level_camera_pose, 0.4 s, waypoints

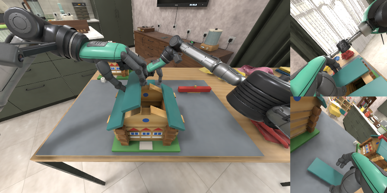R 40 316 456, 0 100 -1, -100 0 0, 57, tips 15 11 125, 24 82 125, 6 83 125, -10 40 66, -21 39 59. L -35 158 221, 47 88 0, -88 47 0, 43, tips 15 -17 124, 24 -75 125, 6 -75 125, -10 -43 56, -22 -42 51. Base. Head 0 29. Camera 377, 0 68 73, 100 0 0
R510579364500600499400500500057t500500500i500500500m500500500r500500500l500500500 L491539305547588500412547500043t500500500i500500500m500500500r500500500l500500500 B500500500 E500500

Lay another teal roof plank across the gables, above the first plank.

R510579364500600500400500500057t500499500l500501499 L493542302549587500413549500028t501486498i499506499m500505499l501501500 E499500
